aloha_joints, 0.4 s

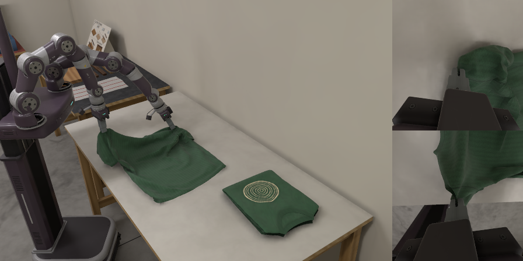R joints -42 25 34 106 -1 15 0, 302 30 168, 0 0 -100, 69 -73 0, 3. L joints 6 68 27 52 -2 10 19, 627 250 49, 39 5 -92, 36 -93 10, 3. Torso joints 826. Base. Camera 912 -1685 1137, -7 86 -50, 100 4 -6
[0.104, 1.183, 0.467, 0.906, -0.040, 0.181, 0.324, 0.03, -0.740, 0.432, 0.601, 1.848, -0.015, 0.256, 0.000, 0.04, 0.826, 0.000, 0.000, 0.000]

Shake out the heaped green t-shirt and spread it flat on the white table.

[0.124, 1.234, 0.454, 0.880, -0.013, 0.193, 0.253, 0.03, -0.846, 0.551, 0.630, 1.764, 0.008, 0.192, 0.036, 0.06, 0.826, 0.000, 0.000, 0.000]
